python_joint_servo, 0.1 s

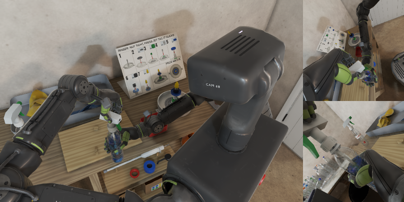R joints 56 37 -95 100 70 13 74, 421 73 943, -25 96 -12, 97 25 -1, 12, tips 15 28 121, 20 60 123, 4 52 124, -12 61 121, -27 87 109. L joints 101 38 -86 104 113 -64 -17, 422 34 1108, -4 1 -100, -12 99 1, 21, tips 19 -27 124, 21 -65 126, 4 -62 124, -12 -60 121, -27 -60 109. Torso joints 452. Base. Camera -39 350 1694, 48 -55 -68, -75 -67 1
right.servo_j([0.975, 0.645, -1.664, 1.752, 1.224, 0.233, 1.287])
right.gripper.move(0.012)
right.move_thumb(0.015, 0.028, 0.121)
right.move_index(0.020, 0.060, 0.123)
right.move_middle(0.004, 0.052, 0.124)
right.move_ring(-0.012, 0.061, 0.121)
right.move_little(-0.027, 0.087, 0.109)
left.servo_j([1.755, 0.658, -1.498, 1.815, 1.970, -1.115, -0.296])
left.gripper.move(0.021)
left.move_thumb(0.019, -0.027, 0.124)
left.move_index(0.021, -0.065, 0.126)
left.move_middle(0.004, -0.062, 0.124)
left.move_ring(-0.012, -0.060, 0.121)
left.move_little(-0.027, -0.060, 0.109)
torso.move(0.452)
base.move(0.000, 0.000, 0.000)

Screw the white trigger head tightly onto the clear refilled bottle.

right.servo_j([1.103, 0.635, -1.804, 1.733, 1.134, 0.300, 1.438])
right.gripper.move(0.000)
right.move_thumb(0.018, 0.054, 0.113)
right.move_index(0.020, 0.045, 0.119)
right.move_middle(0.004, 0.044, 0.121)
right.move_ring(-0.012, 0.059, 0.120)
left.servo_j([1.674, 0.566, -1.414, 1.638, 2.132, -1.344, -0.752])
left.gripper.move(0.007)
left.move_thumb(0.017, -0.058, 0.112)
left.move_index(0.020, -0.045, 0.119)
left.move_middle(0.004, -0.054, 0.121)
left.move_ring(-0.012, -0.057, 0.119)
left.move_little(-0.027, -0.059, 0.109)
